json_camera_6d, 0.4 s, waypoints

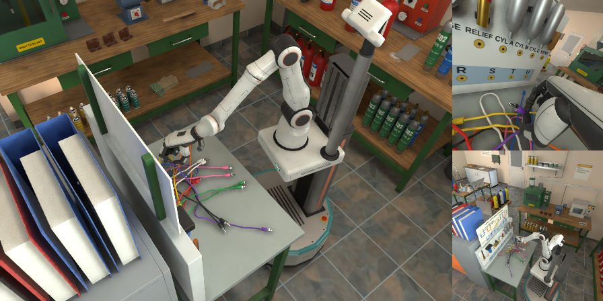R -244 58 1658, -21 76 62, -96 -28 1, 0, tips 26 55 156, 30 75 157, 9 64 89, -15 62 79, -31 59 72. Base. Camera 1409, 1 -64 -77
{"arm": {"position": [-0.244, 0.058, 1.658], "rotation": [-0.180, 0.592, -0.785, -0.960, -0.278, 0.010], "gripper": 0.000, "thumb": [0.026, 0.055, 0.156], "index": [0.030, 0.075, 0.157], "middle": [0.009, 0.064, 0.089], "ring": [-0.015, 0.062, 0.079], "little": [-0.031, 0.059, 0.072]}, "base": [0.000, 0.000, 0.000]}

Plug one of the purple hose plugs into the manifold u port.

{"arm": {"position": [-0.272, 0.049, 1.674], "rotation": [-0.397, 0.416, -0.818, -0.873, -0.448, 0.196], "gripper": 0.000, "thumb": [0.027, 0.072, 0.147], "index": [0.029, 0.061, 0.148], "middle": [0.009, 0.064, 0.089], "ring": [-0.014, 0.062, 0.078], "little": [-0.031, 0.060, 0.072]}, "base": [0.000, 0.000, 0.000]}
